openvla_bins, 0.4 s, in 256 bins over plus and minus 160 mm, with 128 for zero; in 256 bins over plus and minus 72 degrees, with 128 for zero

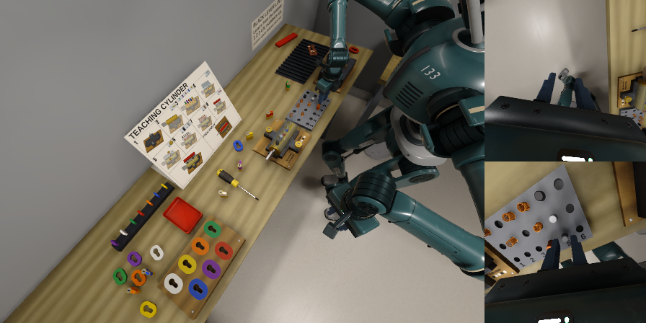R 368 -287 996, 7 46 89, 76 -60 25, 21. L 256 155 586, 7 47 88, -44 -78 45, 36. Base. Camera 823, -7 -46 -88

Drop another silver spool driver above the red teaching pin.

129 135 139 127 128 128 49 128 128 128 128 128 128 84 128 128 128
